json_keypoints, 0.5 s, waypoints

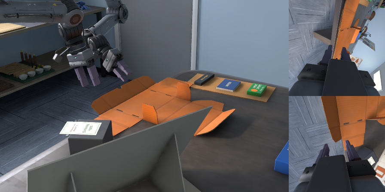R 363 -158 117, 27 9 -96, 96 0 27, 56. L 332 83 58, 84 -8 -53, 53 0 85, 32. Base. Camera 1284 -1003 631, -56 71 -42, 79 61 -3
{"right": {"points": [330.1, -169.0, 232.0, 326.4, -158.2, 106.6, 399.3, -158.0, 127.4]}, "left": {"points": [230.8, 92.9, 121.4, 345.9, 82.9, 79.9, 318.3, 82.8, 35.8]}, "base": [0.0, 0.0, 0.000]}

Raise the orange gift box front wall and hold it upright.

{"right": {"points": [329.9, -169.0, 232.0, 326.1, -158.2, 106.7, 399.0, -157.8, 127.4]}, "left": {"points": [251.3, 91.7, 107.6, 366.3, 81.7, 65.9, 338.6, 81.6, 21.9]}, "base": [0.1, 0.1, 0.000]}
